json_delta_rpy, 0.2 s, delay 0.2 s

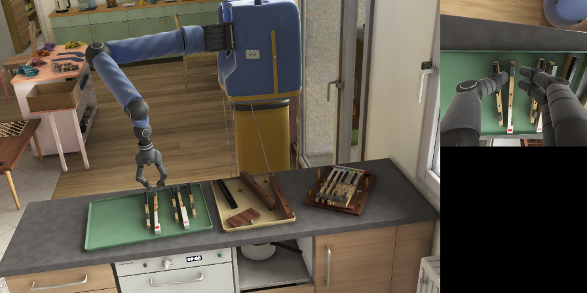R 621 -553 76, 0 4 -100, -11 99 4, 19, tips 0 -22 177, 15 20 178, -15 20 178. Base. Camera 2379 -224 1131, -89 -1 -45, 3 100 -8

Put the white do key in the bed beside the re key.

{"arm": {"position": {"x": -0.1, "y": -0.4, "z": -1.2}}}
